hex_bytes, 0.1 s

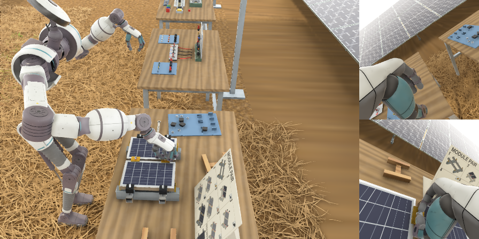R -46 1119 1276, 0 100 1, 96 0 -28, 1, tips 24 43 133, 27 72 136, 9 56 78. L -298 942 2272, 0 100 1, -100 0 3, 40, tips 21 -28 153, 33 -89 155, 9 -88 155. Base. Camera 1232, 1 56 83, 100 -2 0

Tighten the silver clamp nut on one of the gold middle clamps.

7F97FA80080380EA49FF3800800800800800800800800800800800800800800800AA7800800800800800800800800800800800800
